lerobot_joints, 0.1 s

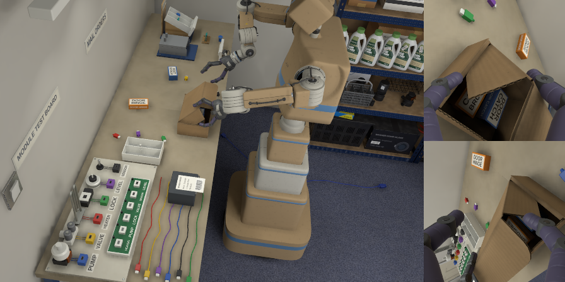R joints 86 21 -99 125 -78 -61 -13, 446 -106 207, 75 23 -63, -56 -29 -77, 72, tips 0 -45 146, 0 44 147. L joints 83 16 -122 113 -40 -75 -46, 460 106 134, 82 -15 -55, 43 -48 77, 77, tips 0 47 146, 0 -47 147. Torso joints 567. Base. Camera 330 1589 1428, 3 -71 -70, -99 -12 8
{"right_j1.pos": 85.7, "right_j2.pos": 21.0, "right_j3.pos": -99.2, "right_j4.pos": 124.8, "right_j5.pos": -78.5, "right_j6.pos": -61.1, "right_j7.pos": -13.2, "right_grip.pos": 57, "right_thumb_x.pos": 0.0, "right_thumb_y.pos": -45.2, "right_thumb_z.pos": 146.4, "right_index_x.pos": 0.0, "right_index_y.pos": 43.8, "right_index_z.pos": 146.9, "left_j1.pos": 83.3, "left_j2.pos": 15.8, "left_j3.pos": -122.2, "left_j4.pos": 113.1, "left_j5.pos": -40.4, "left_j6.pos": -75.0, "left_j7.pos": -45.9, "left_grip.pos": 61, "left_thumb_x.pos": 0.0, "left_thumb_y.pos": 46.9, "left_thumb_z.pos": 145.8, "left_index_x.pos": 0.0, "left_index_y.pos": -47.0, "left_index_z.pos": 146.7, "t1.pos": 566.8, "forward.pos": 0.0, "left.pos": 0.0, "turn_left.pos": 0.0}

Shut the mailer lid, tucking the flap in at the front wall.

{"right_j1.pos": 95.4, "right_j2.pos": 14.0, "right_j3.pos": -101.7, "right_j4.pos": 123.8, "right_j5.pos": -78.1, "right_j6.pos": -49.7, "right_j7.pos": 2.2, "right_grip.pos": 47, "right_thumb_x.pos": 0.0, "right_thumb_y.pos": -36.9, "right_thumb_z.pos": 146.3, "right_index_x.pos": 0.0, "right_index_y.pos": 39.7, "right_index_z.pos": 146.6, "left_j1.pos": 83.3, "left_j2.pos": 15.8, "left_j3.pos": -122.1, "left_j4.pos": 113.1, "left_j5.pos": -40.5, "left_j6.pos": -75.1, "left_j7.pos": -46.0, "left_grip.pos": 60, "left_thumb_x.pos": 0.0, "left_thumb_y.pos": 45.4, "left_thumb_z.pos": 146.3, "left_index_x.pos": 0.0, "left_index_y.pos": -46.6, "left_index_z.pos": 146.7, "t1.pos": 566.2, "forward.pos": 0.0, "left.pos": 0.0, "turn_left.pos": 0.0}
